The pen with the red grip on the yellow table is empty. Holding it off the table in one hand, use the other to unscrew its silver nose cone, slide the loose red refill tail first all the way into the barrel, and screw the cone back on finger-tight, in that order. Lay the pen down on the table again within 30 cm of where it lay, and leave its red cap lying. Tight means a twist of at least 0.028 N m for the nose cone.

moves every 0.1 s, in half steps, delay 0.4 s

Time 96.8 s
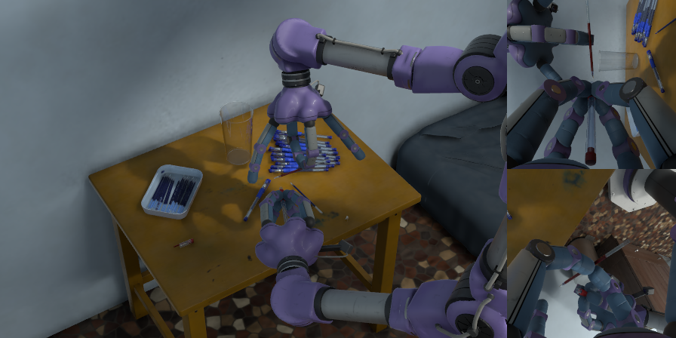C543 R518807582510588454535454418000t500491663i629500671m500508663r383500676 L508811563492504600571570503003t500511678i511500678m500488677r488501678

R501502497 Lt497480487
R509512495 Lt497480487
R512520493 Lt497480487
R511524492 Lt497479487
R509524491 Lt497479487
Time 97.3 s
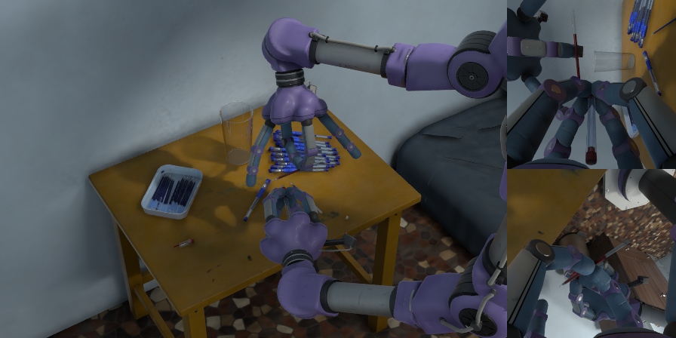C543 R517806581511588454536453420000t500491663i629500671m500508663r383500676 L508812564491505599571570503004t500511678i511501679m500488677r488501678

R509526488 Lt497479487
R507526487r501500501 Lt497479486
R501524486 Lt497479486
R497522486 Lt497479486
R496522484r501500500 Lt497479486
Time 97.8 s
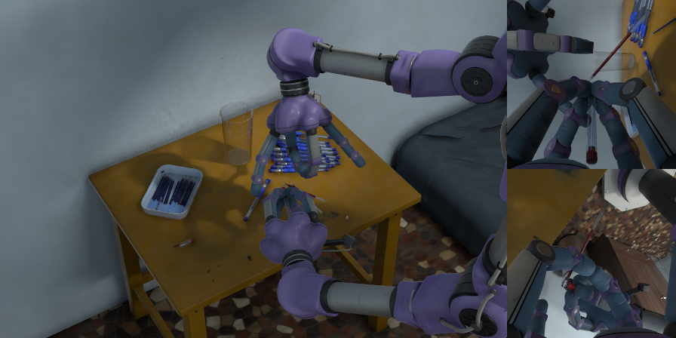C543 R520812578512588454536453420000t500493662i629500671m500507662r383500676 L508812564491505599571570503004t500511679i511501679m500488678r488501678

R496516489 Lt497479486
R501500502i499500500m500489492r501500500 Lt497479486
R504486511t500502498i495500503m500496497r507500503 Lt497479486
Rt500500499i499500501m500499498r499500500 Lt497479486
Rt500499499r492500496 Lt497479486
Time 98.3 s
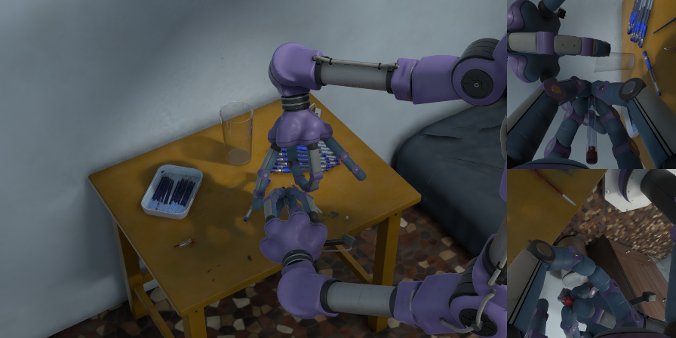C543 R520818574512588453536453420000t500493662i629500671m500507662r385500677 L508812564491505599571570503004t500511678i511501679m500488678r488501678

R500500500i505500496m500499498r486500493 Lt497479486
Ri508500494r487500493 Lt497479486
R499502503501504497500i508500494r491500495 L498498496t497479486
R497510504506516494500t500497500i509500493m500503500r490500494 L496496489t497479486
R497516506510528490500t500493501i510500492m500509501r485500490 L493494483t497479486
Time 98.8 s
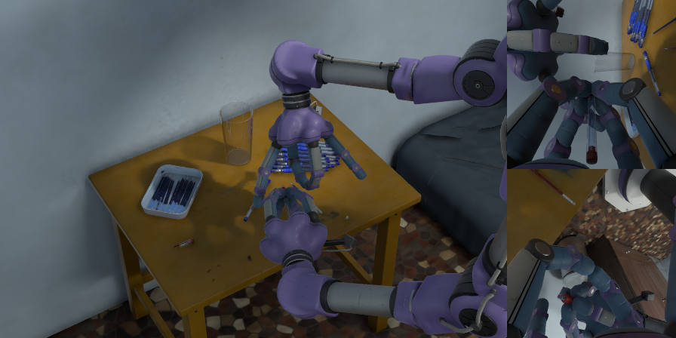C543 R521817576511588454536453420000t500491662i628500672m500508662r383500676 L508812564491505599571570503004t500511678i511501679m500488678r488501678

R498520505514532488500t500491501i510500492m500511501r483500488 L494492481t497479486
R498520508514534488500 L493492479t497479486
R497520506515534490500i504500497 L493494479t497479486
R497520506515534490500 L491492480502500499500t497479486
R497520506513534491500 L491492480t497479486
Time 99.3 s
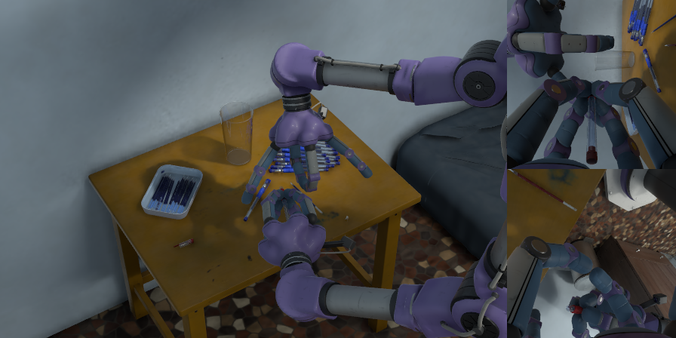C543 R520820577510590458519457412011t500484663i642500661m500514662r360500663 L507810561491505599571570503004t500511678i511501679m500488678r488501678

R498520508514534492500t500501500m500499500 L491492480t497479486
R498520508512534493500 L491494480t497479486
R497520506512534493500 L493494479t497479486
R497520506512534493500 L493492479t497479486
R497520506512534493500 L491492480t497479486
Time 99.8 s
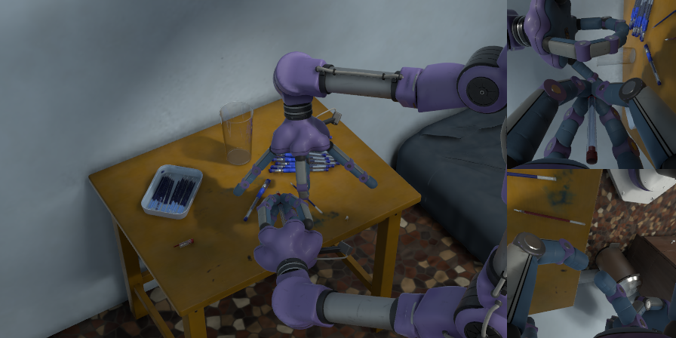C543 R519825579507594466489466406018t500481663i646500658m500519663r355500658 L505809556491505599572570503004t500511678i511501679m500488678r488501678

R498520508513536495500 L491492480t497479486
R498520508511536496500 L491492480t497479486
R498520505510536497500 L493492479t497479486
R497520506509536495500 L494494481t497479485
R497522506509536495500 L491492480t497479485r530500478
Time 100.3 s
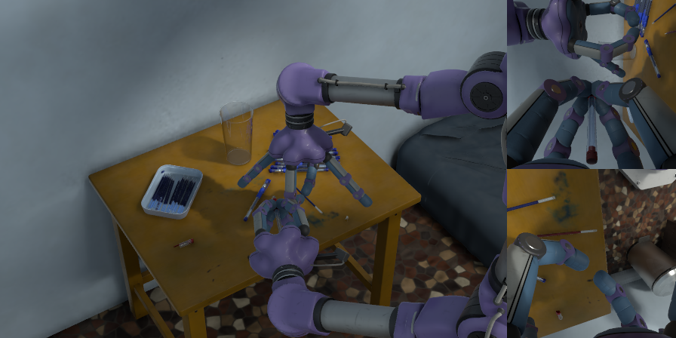C543 R518831582503597476454480414016t500482663i645500658m500518663r354500658 L503807550491505599572570503004t500511678i511501679m500488678r488501678

R496520509508536498500 L491492480t497479486
R498520508506536499500 L491492480t497479486
R498520508506538499500 L493492479t497479486
R498522508506538499500 L491492480t497479486
R498522508506536499500 L494494481t497479486
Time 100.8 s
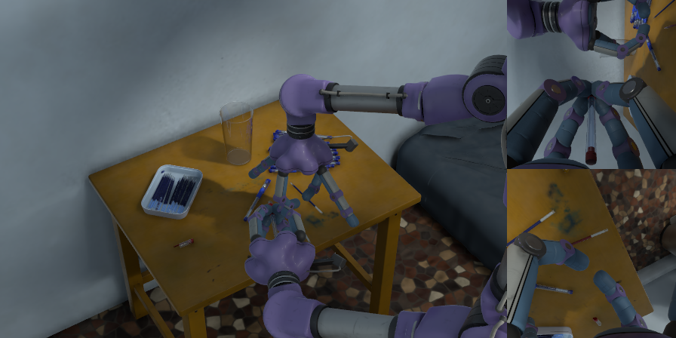C543 R517836584500599483427488433016t500482663i645500658m500518663r354500658 L501804544491505599572570503004t500511678i511501679m500488678r488500678

R496520509506536499500 L494494481t497479486
R497516506505532497500 L492494482t497479486
R499510503504518498500 Lt497479486
L499498498t497479486
Lt497479486r530501478
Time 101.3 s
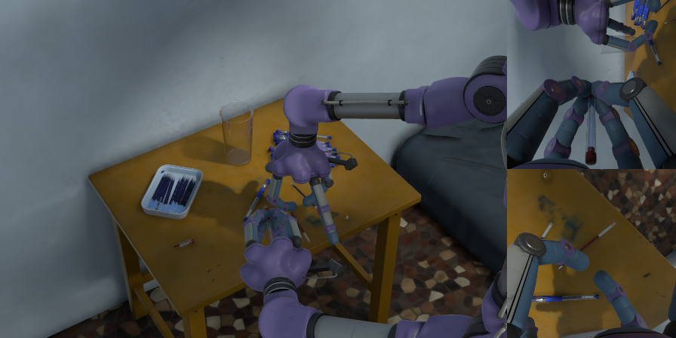C543 R516842586497599489409492458016t500482663i645500658m500518663r354500658 L499803539491505599572570503004t500511678i511501679m500488678r488500678

Lt497479486
R500504500 Lt497479486
R500514500503500501500 Lt497479486
R497522499505500502500 Lt497479486
R499526498 Lt497479486
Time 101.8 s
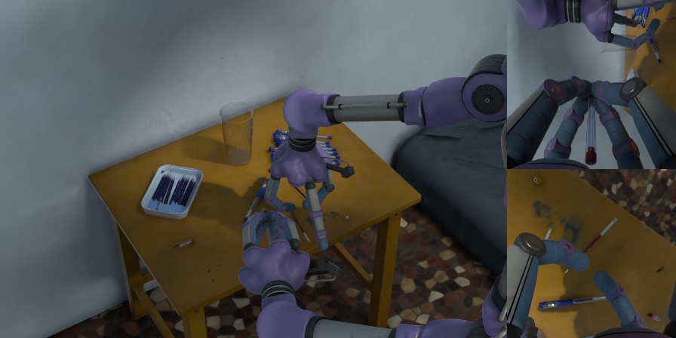C543 R516843587496600491405494469016t500482663i645500658m500518663r354500658 L498802537491505599572570503004t500511678i511501679m500488678r488501678

R499528498504498500500 Lt497479486
R500528500505498502500 Lt497479486i470500478
R499528498505500502500 Lt497479486
R497528499505500502500 Lt497479486
R497522499 Lt497479486
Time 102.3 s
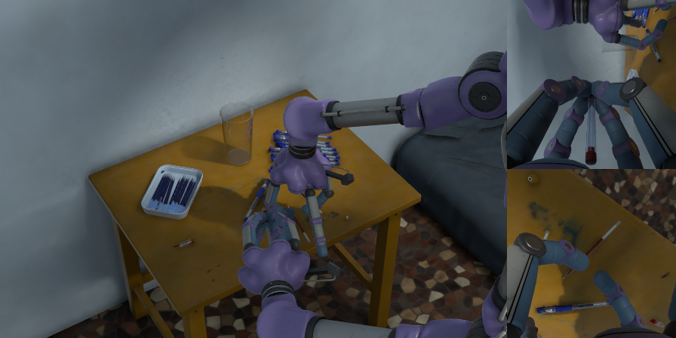C543 R516848587496600494405494469016t500482663i645500658m500518663r354500658 L498802537491505599572570503004t500511678i511501679m500488678r488501678

R499512498 Lt497479486
R500504500 Lt497479486
Lt497479486
Lt497479486
Lt497479486i470501478
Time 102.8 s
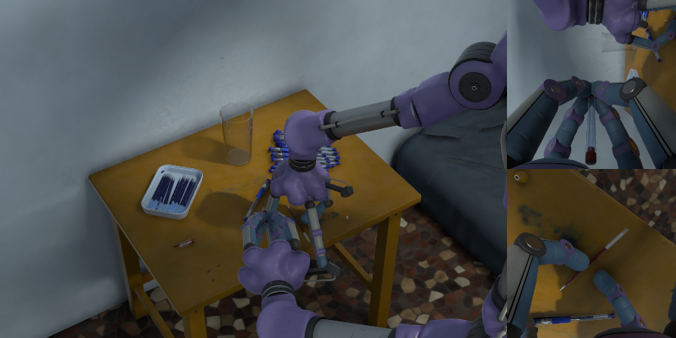C543 R516855587495600497406495468016t500482663i645500658m500518663r354500658 L498802537491505599572570503004t500511678i511500679m500488678r488501678

R500502500 Lt497479486
R500506500 Lt497479486
R500506500 Lt497479486
R500504500 Lt497479486
R500506500 Lt497479486
Lt497479486m500526483
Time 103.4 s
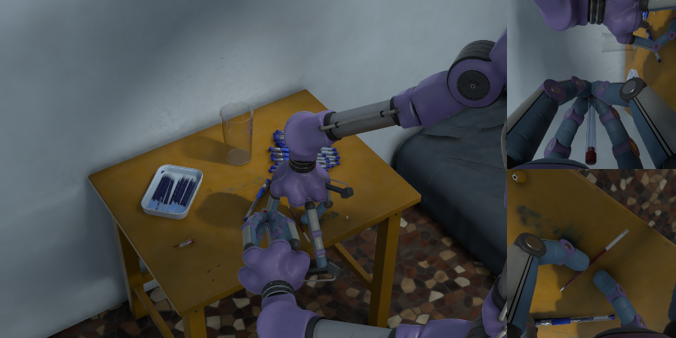C543 R516856587495600497406494468016t500482663i645500658m500518663r354500658 L498802537491505599572570503004t500511678i511501679m500488678r488501678

R500498500 Lt497479486
Rt500499502 Lt497479486
Lt497479486m500526482
Lt497479486
Lt497479486
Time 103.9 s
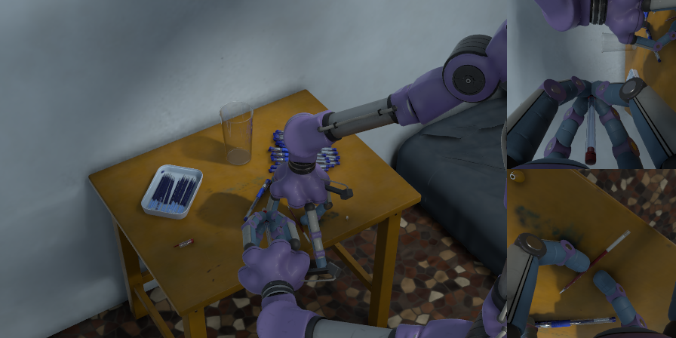C543 R516856587495600498405495468015t500483661i645500658m500518663r354500658 L498802537491505599572570503004t500511678i511500679m500488678r488500678

Lt497479486
R500502500t500505500m500495500 Lt497479486
Lt497479486
Rt500505500m500495500 Lt497479486
Rt500504500m500495500 Lt497479486
Rt500504500m500495500 Lt497479486
Rt500504501m500495500 Lt497479486
Rt500502501m500498500 Lt497479486
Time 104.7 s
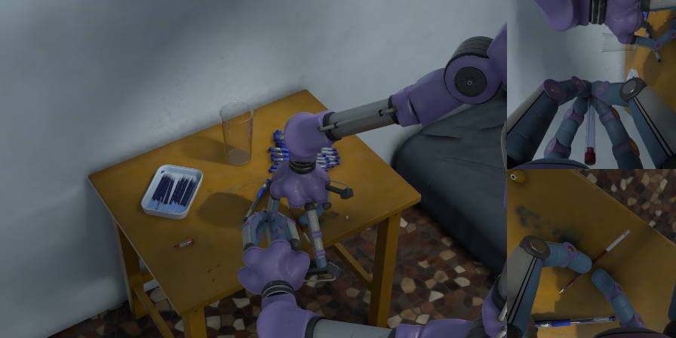C543 R516856587495600497406494468006t500488662i645500658m500514663r354500658 L498802537491505599572570503004t500511678i511500679m500488678r488500678

Rt500501499i499500500m500497498r501500501 Lt497479486
Rt500502497i496500504m500495495r505500504 Lt497479486
Ri493500506m500495496r508500507 Lt497479486
Rt500503498i493500505m500495497r508500506 Lt497479486
Ri493500505r508500506 Lt497479486
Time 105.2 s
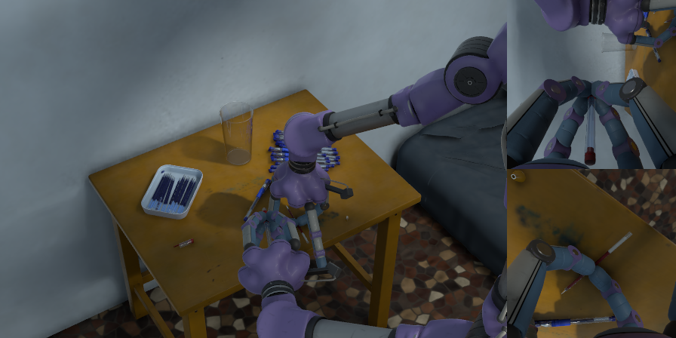C543 R516856587495600497406494468000t500492663i645500659m500509663r354500658 L498802537491505599572570503004t500511678i511500679m500488678r488500678

Ri494500505r508500506 Lt497479486
R502500499500500500500t500504497i492500505m500494496r508500506 Lt497479486
R502496499t500505497i492500505 Lt497479486m500527482
R502494499i493500504r508500506 Lt497479487
R501492497i493500504r508500505 Lt497479487
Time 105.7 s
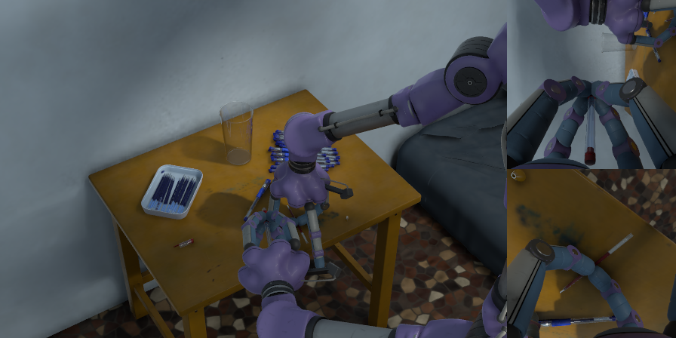C543 R515856587495600498406494468000t500492663i635500667m500508663r362500664 L498802537491505599572570503004t500511678i511500679m500488678r488500678

R502488499t500504496i493500504m500493495 Lt497479486
R500482500496500500500 Lt497479486
R498478501i496500502r506500503 Lt497479486
R499474503496500500500r507500504 Lt497479486
R500476500496500500500 Lt497479486
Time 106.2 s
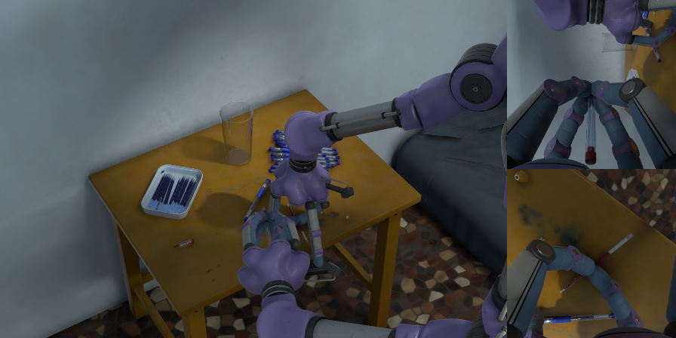C543 R516854587495600498406494468000t500492663i623500674m500509663r371500671 L498802537491505599572570503004t500511678i511500679m500488678r488500678

Rt500505496i498500501r505500503 Lt497479486
Lt497479486
R500500500 Lt497479486
Lt497479486
Lt497479486
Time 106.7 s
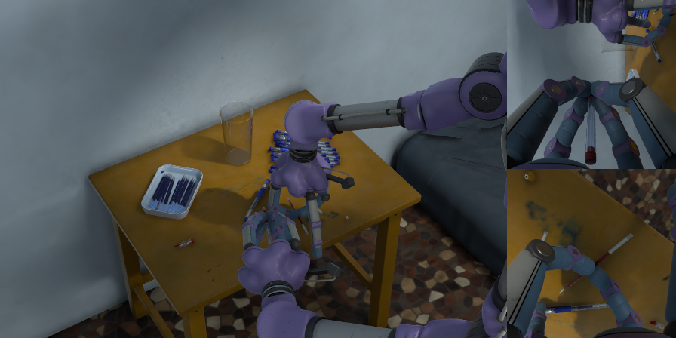C543 R516849587494600495406493468000t500492663i619500676m500508663r379500675 L498802537491505599572570503004t500511678i511500679m500488678r488500678

R500498500497504499500 Lt497479486
R502492499495518498500 Lt497479486
R504488498493530499500 Lt497479486
R505486497493536499500 Lt497479486
R505486497494536497500 Lt497479486
R505488497495536498500 Lt497479486
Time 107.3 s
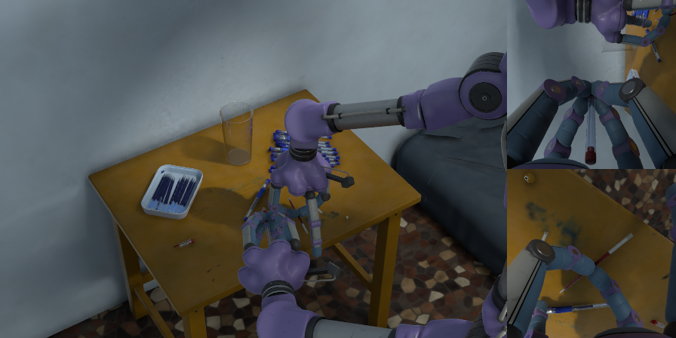C543 R516848587495600493405493471000t500492663i618500677m500508663r381500676 L498802537491505599572570503004t500511678i511500679m500488678r488500678

R505490497495536498500 Lt497479486
R507492496494536497500 Lt497479486r530501479
R504490498493536495500 Lt497479486
R504492498493536495500 Lt497479486
R505494497493534495500 Lt497479486
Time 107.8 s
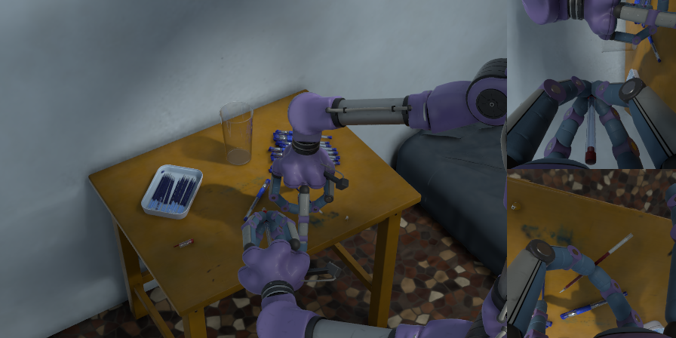C543 R517845585493599490400494507000t500492663i618500677m500508663r381500676 L498802537491505599572570503004t500511678i511500679m500488678r488500678

R507494496495534498500m500494496r500500499 Lt497479485
R505494497493534499500 Lt497479485
R505496497492534498500r501500500 Lt497479486
R504496498494534497500r503500501 Lt497479486
R506500494494536494500 Lt497479486
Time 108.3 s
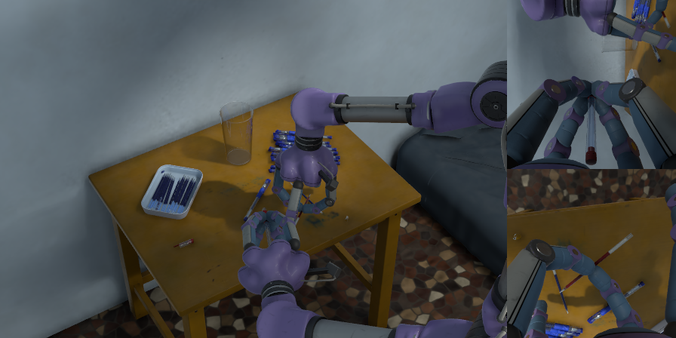C543 R518842585492599486408498540000t500492663i618500677m500508663r381500676 L498802537491505599572570503004t500511678i511500679m500488678r487500678

R504500495494536494500 Lt497479486
R503500496494536497500 Lt497479486m501527481
R504500495495536498500 Lt497479486i470500478
R507502496495534498500 Lt497479486
R505504497495534496500 Lt497479486m500527481
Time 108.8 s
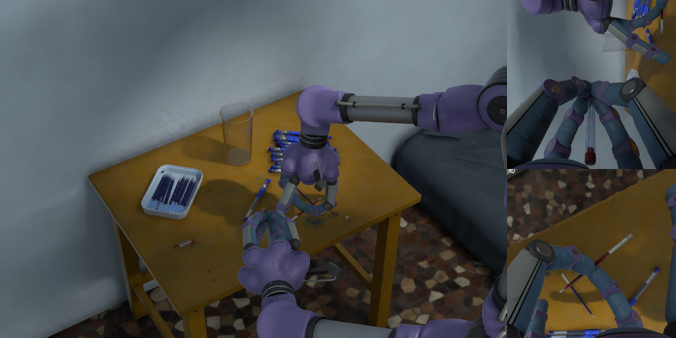C543 R520842584491598483426505567000t500492663i618500677m500508663r384500677 L498802537491505599572570503004t500511678i511500679m500488678r487500678

R505506497495536496500 Lt497479486r530501478
R504506495496536497500 Lt497479486i470501478
R506506494495536496500 Lt497479486
R504506495495534496500 Lt497479486
R504508495494534497500 Lt497479486
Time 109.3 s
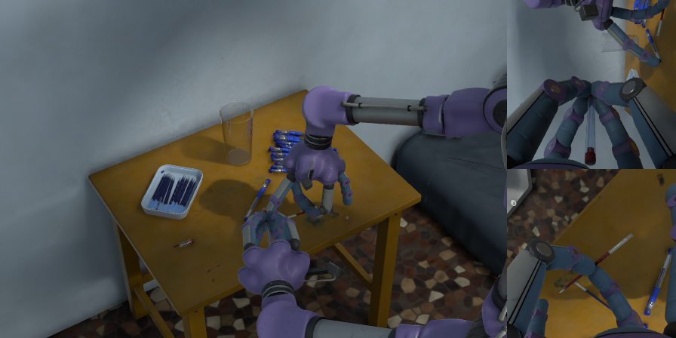C543 R521842583488598482449510586000t500492663i618500677m500508663r384500677 L498802537491505599572570503004t500511678i511500679m500488678r487500678

R505510497494536497500 Lt497479486
R505510497494536494500 Lt497479486
R503512496496530493500 Lt497479486
R503520496500520496500 Lt497479486
R502528499502510499500 Lt497479486
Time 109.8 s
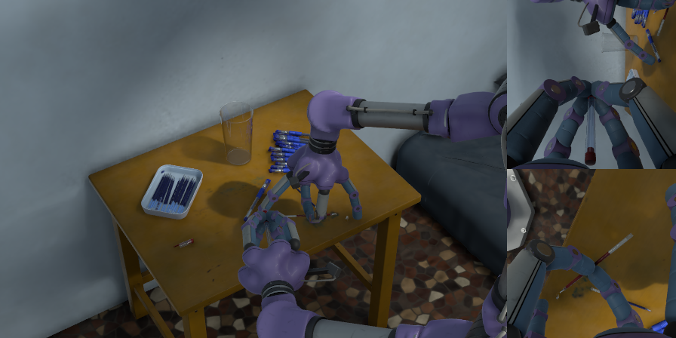C543 R522844581485597482481515597000t500492663i618500677m500508663r384500677 L498802537491505599572570503004t500511678i511500679m500488678r487500678

R502532499504504500500 Lt497479486
R500530500505500502500 Lt497479486
R499524498 Lt497479486
R500516500503500501500 Lt497479486
R500512500 Lt497479486
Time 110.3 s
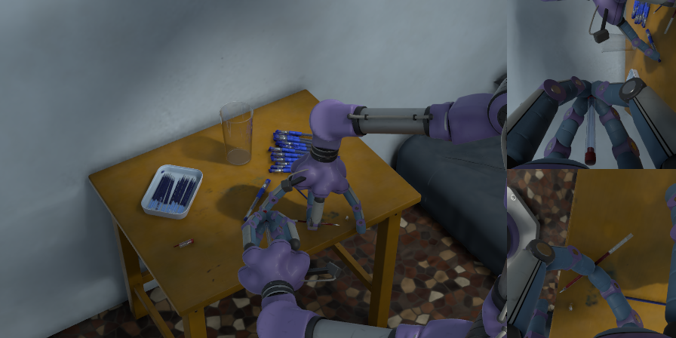C543 R523850581486598484502516599000t500492663i618500677m500508663r384500677 L498802537491505599572570503004t500511678i511500679m500488678r487500678

R499510498502500499500 Lt497479486
R500508500 Lt497479486
R500506500 Lt497479486
Lt497479486
Lt497479486
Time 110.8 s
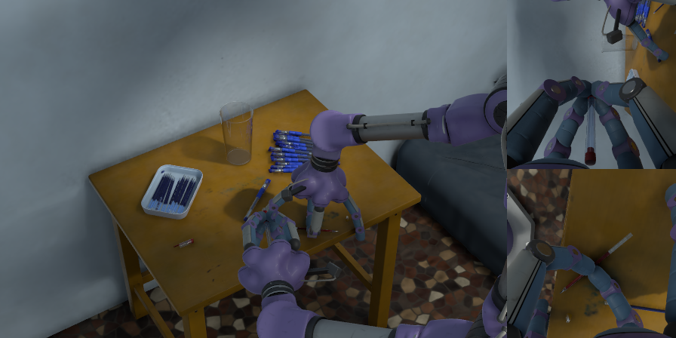C543 R523855581485598486501514599000t500492663i618500677m500508663r384500677 L498802537491505599572570503004t500511678i511500679m500488678r487500678

Lt497479486
Lt497479486
Rt500503497m500497498 Lt497479486r530500478
Rt500501500m500499500 Lt497479486
Rt500498500m500502500 Lt497479486
Rt500496500m500504500 Lt497480486
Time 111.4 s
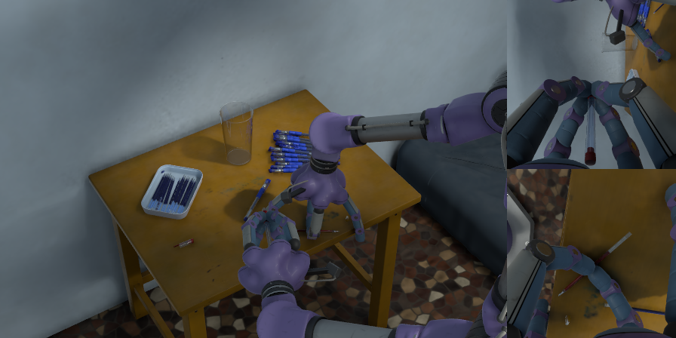C543 R523856581486598486501514599000t500492663i618500677m500508663r384500677 L498802537491505599572570503004t500511678i511500679m500488678r487500678

Rt500492500i505500497m500509500r494500497 Lt497480486
Rt500493500i516500491m500511500r484500492 Lt497480486
Rt500495500i520500487m500510500r483500491 Lt497480486
Ri519500487m500508501r484500490 Lt497480487
Ri513500490r485500489 Lt497480487
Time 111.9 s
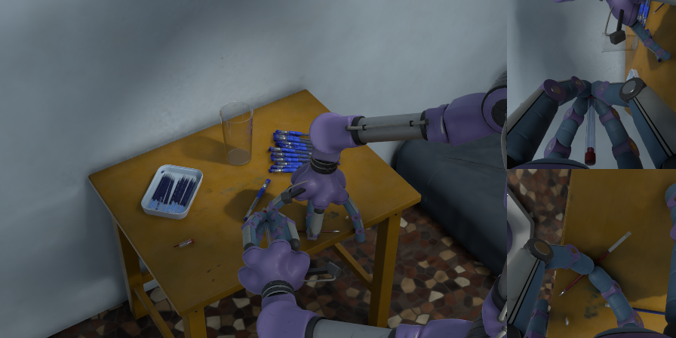C543 R523856581486598486501514599002t500489663i618500677m500510662r384500677 L498802537491505599572570503004t500511678i511500679m500488678r487500678

Ri509500493m501503502r487500490 Lt497480487
Lt497479486r530501478
Ri502500498m501501502 Lt497479486
Ri501500499 Lt497479487
R500500500m500500503r499500499 Lt497479487
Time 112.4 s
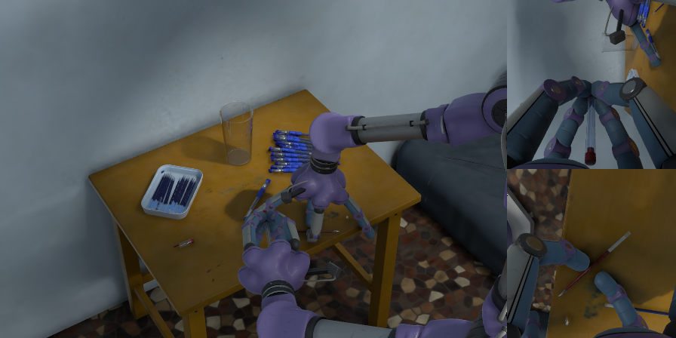C543 R523856581485598486501514599018t500483663i642500661m500520661r360500663 L498802537491505599572570503004t500511678i511500679m500488678r487500678

R500494500i503500497 Lt497479486
R500488500499500503500 Lt497479486
R503484501499502510500m500499500 Lt497479486
R509482500500502516500m500498499 Lt497479486
R515482499504502523500 Lt497479486
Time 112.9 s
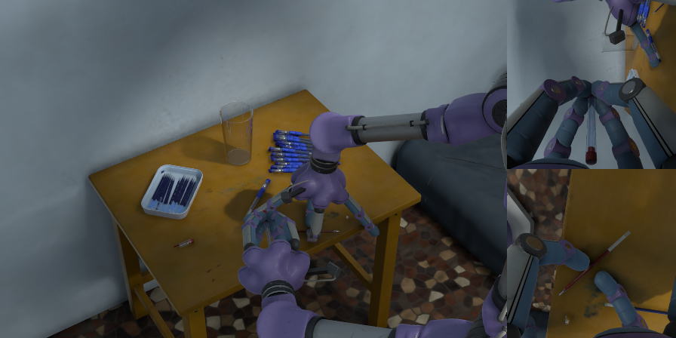C543 R523855581486598486501514599018t500483663i644500660m500520663r355500658 L498802537491505599572570503004t500511678i511500679m500488678r487500678

R515482499507502530500m500498499 Lt497479486
R516490500511502533500m500499499 Lt497479486
R516496500513504532500 Lt497479486
R515498499513504532500 Lt497479486
R515496499511502533500 Lt497479486
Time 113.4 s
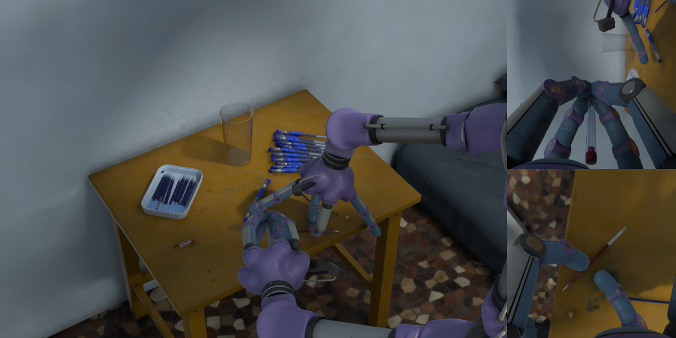C543 R525850581469594489500512599017t500483663i643500660m500519664r354500658 L498802537491505599572570503004t500511678i511500679m500488678r487500678

R515498499509502534500 Lt497479486
R513498499507504530500 Lt497479486
R509498500 Lt497479486
Lt497479486
Lt497479486
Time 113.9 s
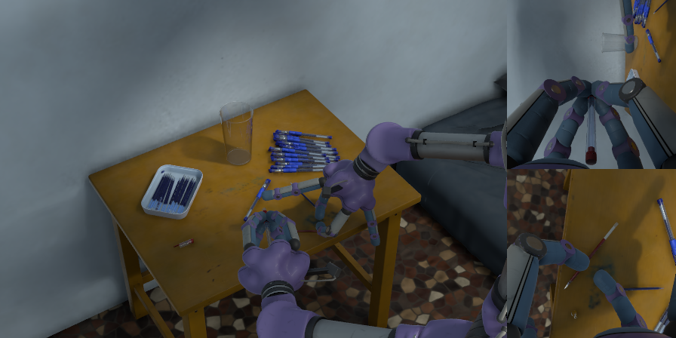C543 R528849581443582499501502600016t500483663i643500660m500518663r354500658 L498802537491505599572570503004t500511678i511500679m500488678r487500678

Lt497479486
R500506500 Lt497479486
R498518501 Lt497479486
R498528501 Lt497479486
R497530499 Lt497479486i470501479
R496524500 Lt497479486
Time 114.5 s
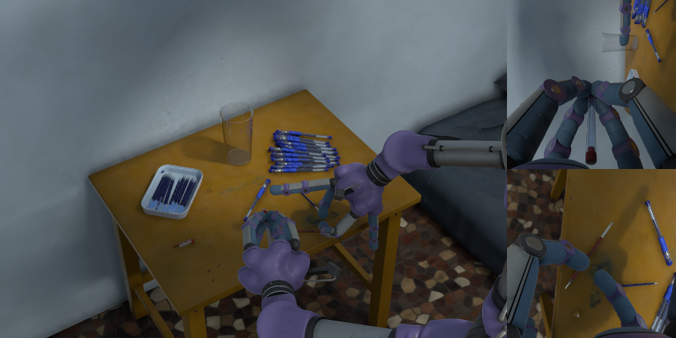C543 R528849581437578501502501600016t500483663i643500660m500518663r354500658 L498802537491505599572570503004t500511678i511500679m500488678r487500678

R498514501 Lt497479486
Lt497479486
Lt497479486
Lt497479486
Lt497479486
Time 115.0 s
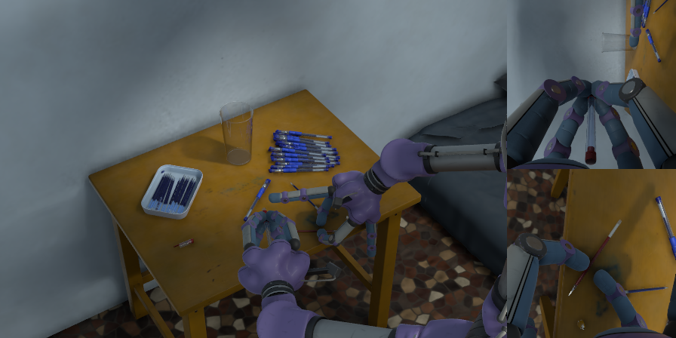C543 R528855581437578501502501600016t500483663i643500660m500518663r354500658 L498802537491505599572570503004t500511678i511500679m500488678r487500678

R499502498 Lt497479486
R499504498 Lt497479486
R500506500 Lt497479486
R500506500 Lt497479486
R500500500 Lt497479486
Lt497479486
Lt497479486
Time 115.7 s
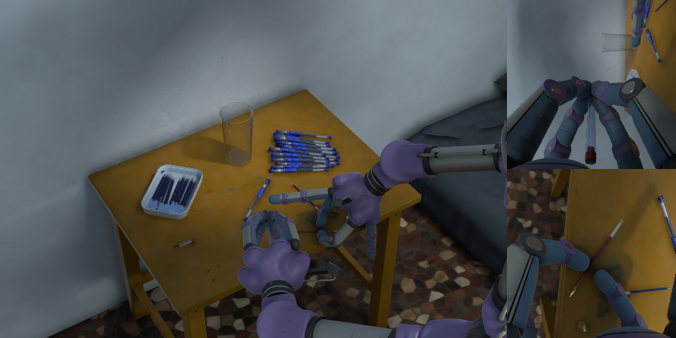C543 R528855581437578501502501600016t500483663i643500660m500518663r354500658 L498802537491505599572570503004t500511678i511500679m500488678r487500678

Lt497479486
Lt497479486r530501479
Lt497479486
Rt500503500i503500497m500497500 Lt497479486
Rt500505500m500495500 Lt497479486m501527481
Lt497479486
Rt500505500i503500497m500495500 Lt497479486
Rt500505500m500495500 Lt497479486
Rm500495500 Lt497479486
Rt500504500m500495500 Lt497479486i470500478
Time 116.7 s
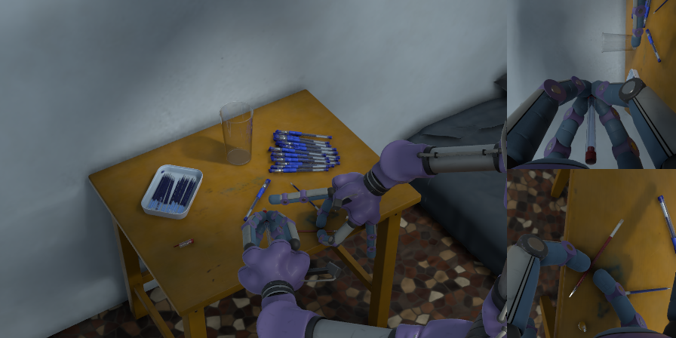C543 R528855581437578501502501600009t500486663i643500660m500515663r354500658 L498802537491505599572570503004t500511678i511500679m500488678r488500678

Rt500501499m500498498r501500501 Lt497479486m500527481
Rt500502499i501500499m499497498r505500504 Lt497479486
R500502500i499500501m499496497r507500506 Lt497479486
Ri498500502r508500506 Lt497479486
Ri498500501r508500506 Lt497479486
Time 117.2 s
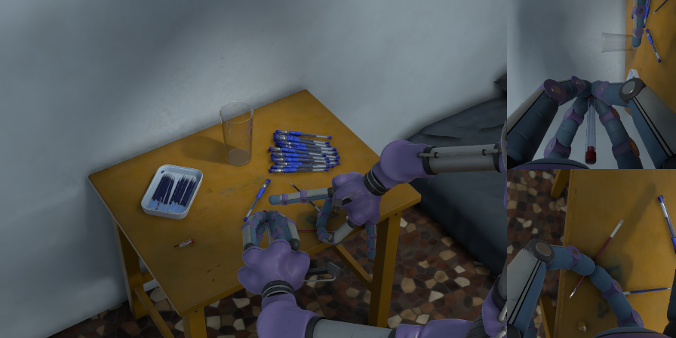C543 R528855581437578501502501600000t500492663i642500661m501509663r354500658 L498802537491505599572570503004t500511678i511500679m500488678r488500678

Rt500503498i498500501r506500505 Lt497479486
Ri498500502r506500504 Lt497479486
Ri493500505m500495497r506500504 Lt497479486
Rt500504497i492500506m500494496r503500502 Lt497479486i470501478
R500498500t500506495i494500504m500490493r505500503 Lt497479486
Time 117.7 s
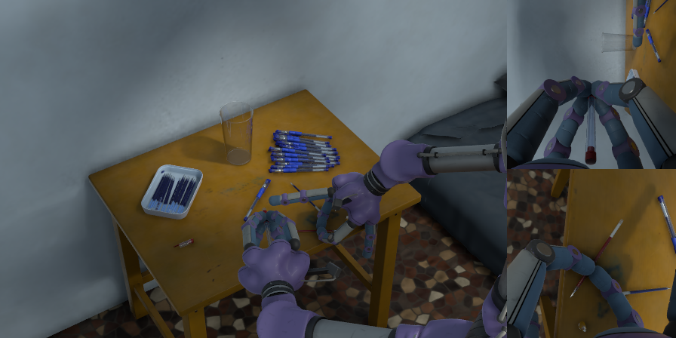C543 R528855581437578501502501600000t500492663i638500664m500509663r364500665 L498802537491505599572570503004t500511678i511500679m500488678r488500678

R500494500t500508494i494500504m500488491r507500504 Lt497479486
R500490500t500506496i494500504m500491493r507500504 Lt497479485
R500488500t500504497i493500504m500494495r508500504 Lt497479485
R500484500i496500502 Lt497479486
R500480500r505500502 Lt497479486
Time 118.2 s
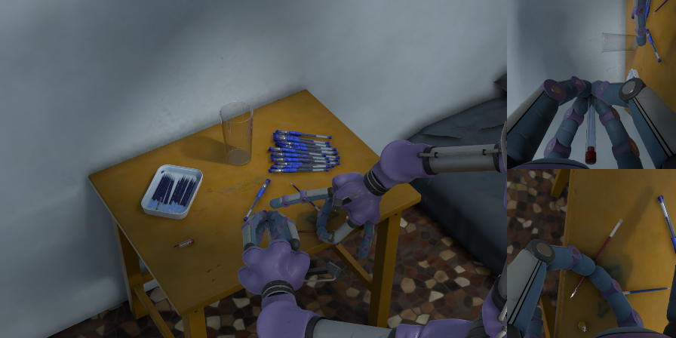C543 R528855581437578501502501600000t500492663i631500669m500509663r370500670 L498802537491505599572570503004t500511678i511500679m500488678r488500678

R500472500i497500501 Lt497479486
R500468500 Lt497479486
R498464501i496500502m500494496 Lt497479486
R500466500 Lt497479486
R500476500 Lt497479486
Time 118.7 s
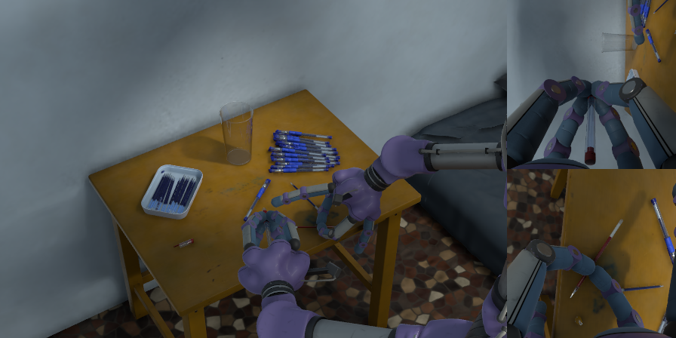C543 R528851581437578501502501600000t500492663i624500673m500509663r380500675 L498802537491505599572570503004t500511678i511500679m500488678r488500678

Lt497479486
Ri499500500 Lt497479486
Lt497479486
R500498500 Lt497479486
R500472500 L506502503503502505500t497479486
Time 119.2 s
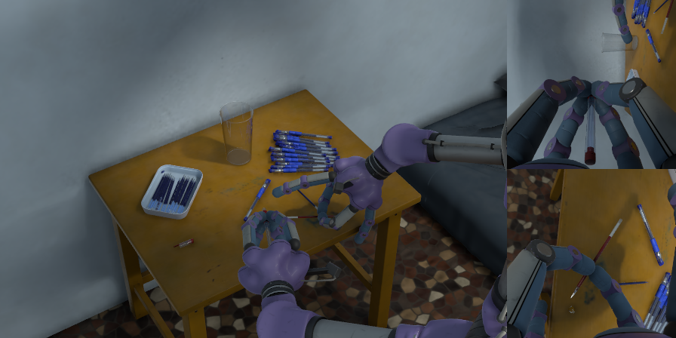C543 R528843581437578501502501600000t500492663i620500675m500509663r382500676 L498802537491505599572570503004t500511678i511500679m500488678r488500678

R500440500 L516504507504506511500t497479486
R501424502501498502500m500493495 L518504508506508515500t497479486
R501426502503494501500t500505496i499500501m500492494r501500501 L518504508507508517500t497479486
R503442501507484501500t500506496i498500501m500491493 L521504509507508517500t497479486
R504462503514474501500t500506495m500490492r502500501 L521504509507506517500t497479486
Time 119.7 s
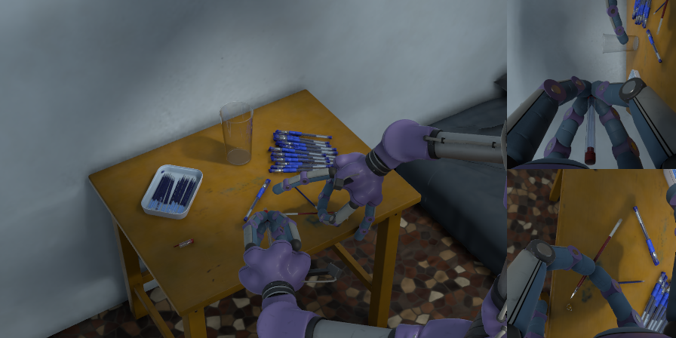C543 R528839581437578501502501600000t500492663i618500676m500509663r382500676 L499802538492503600570572503004t500511678i511500679m500488678r488500678

R506474506517468502500t500507494i498500501m500488491 L519504510507506517500t497479486
R506476506517466502500t500508494m500487490 L518506508507508517500t497479486
R507476505517466502500 L519506510507508517500t497479486
R507476505515466503500 L521504509508506514500t497479486
R506476503515466503500 L521502509509506516500t497479486
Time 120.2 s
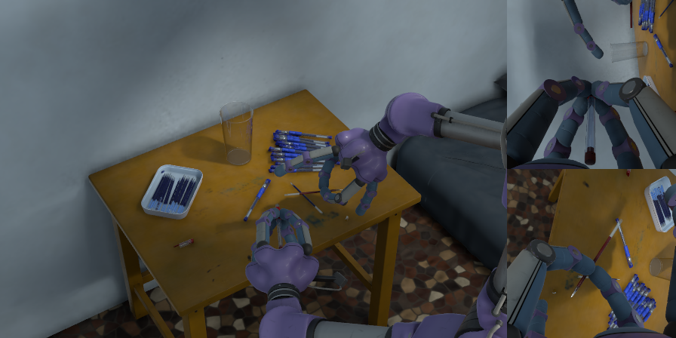C543 R529824581437577498488493599000t500492663i617500676m500509663r383500677 L505803540498496600558581504004t500511678i511500679m500488678r488500678

R505476504516466505500 L520506507507506517500t497479486
R506476503516466505500 L518506508507506517500t497478485i468500476m500529479r532501477
R507476505516466505500 L519504510509506516500t497479486i470500478m500527481r530501479
R507476505516466505500 L519504510509506516500t497479486
R506476503517466506500 L521504509509506516500t497479486
